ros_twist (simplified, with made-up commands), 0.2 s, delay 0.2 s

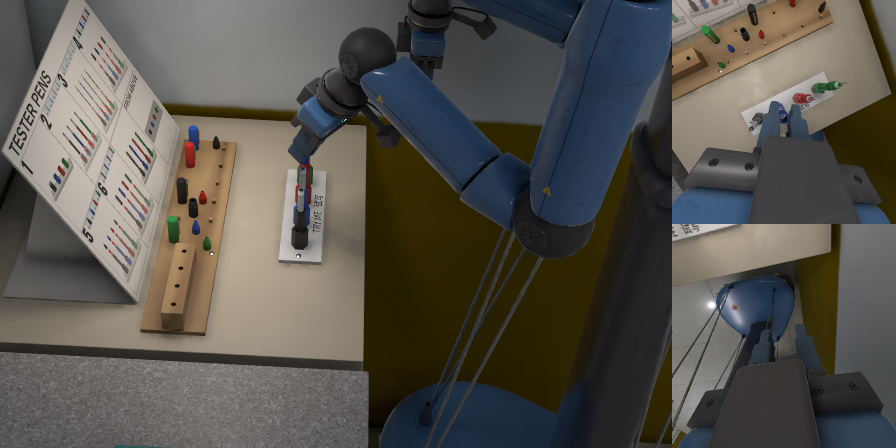R 233 -236 1006, 1 0 -100, 0 -100 0, 30. L 408 -57 1014, 36 -27 -89, -58 -81 1, 14. Base. Camera 358 1171 1943, 0 -75 -66, -100 -4 5

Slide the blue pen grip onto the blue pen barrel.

right_twist: {linear: {x: 0.000, y: 0.000, z: 0.000}, angular: {x: 0.00, y: 0.00, z: 0.00}}
right_gripper: {position: 0.030}
left_twist: {linear: {x: 0.001, y: -0.001, z: -0.018}, angular: {x: 0.00, y: 0.00, z: 0.00}}
left_gripper: {position: 0.000}
cmd_vel: {linear: {x: 0.000, y: 0.000}, angular: {z: 0.00}}
